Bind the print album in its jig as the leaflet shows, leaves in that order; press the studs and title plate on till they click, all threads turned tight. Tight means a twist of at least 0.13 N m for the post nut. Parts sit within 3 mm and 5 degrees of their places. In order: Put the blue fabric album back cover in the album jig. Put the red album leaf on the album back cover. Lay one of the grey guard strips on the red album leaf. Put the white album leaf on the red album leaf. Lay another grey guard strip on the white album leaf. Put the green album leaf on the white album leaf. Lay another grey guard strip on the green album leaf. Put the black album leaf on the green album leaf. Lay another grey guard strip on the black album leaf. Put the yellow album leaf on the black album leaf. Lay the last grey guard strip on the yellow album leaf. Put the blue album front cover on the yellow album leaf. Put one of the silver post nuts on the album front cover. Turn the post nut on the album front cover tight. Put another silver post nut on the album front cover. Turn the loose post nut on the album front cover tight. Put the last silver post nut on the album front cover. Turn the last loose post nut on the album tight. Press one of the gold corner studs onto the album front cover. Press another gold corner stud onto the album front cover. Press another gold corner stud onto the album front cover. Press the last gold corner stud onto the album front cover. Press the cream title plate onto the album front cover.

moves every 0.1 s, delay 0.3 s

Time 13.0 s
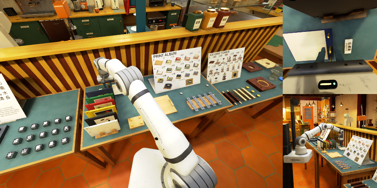C549 R437664404501600499403501475030e489578333 E509549

R500500500500500500495
hold
R500500499500500500495
R500500499500500500495
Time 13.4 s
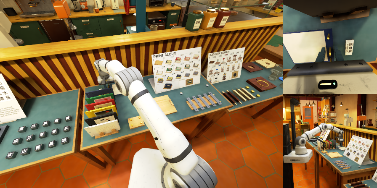C549 R437667404501600500403501475030e489579333 E509549

R500500500500500500495
R500499500500501500495
R500499500500501500495
R500500500500500500495
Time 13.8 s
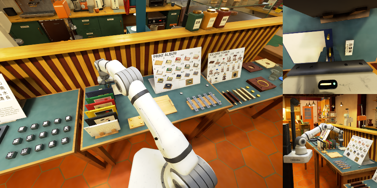C549 R437667404501600500403501475018e489579333 E509549

R500500500500500500496
R500500500500500500497
hold
R501500500500500500497
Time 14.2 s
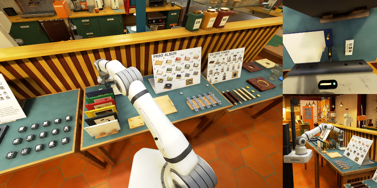C549 R437667404501600500403501476008e489579333 E509549

hold
hold
R500500500500500500505
hold
